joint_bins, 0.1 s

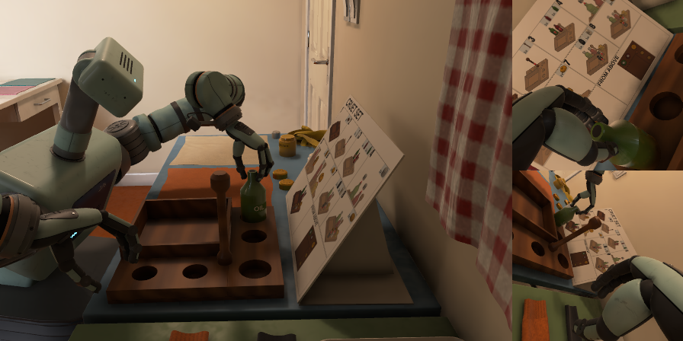R joints 137 142 -80 126 159 -75 -21, 417 -355 171, 38 14 -91, 52 79 34, 40, tips 13 13 104, 18 66 105, 4 65 105. L joints 125 63 -60 122 118 -114 115, 525 69 128, 1 -1 -100, -99 17 -1, 21, tips 13 -22 105, 19 -55 106, 4 -56 105. Torso joints 45. Base. Camera 671 -783 482, -15 92 -37, 99 15 -2

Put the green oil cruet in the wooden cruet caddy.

128 128 128 128 128 128 128 126 128 128 128 128 128 128 128 128 128 128 128 128 128 128 128 128 131 128 131 128 127 122 127 128 125 128 128 128 128 128
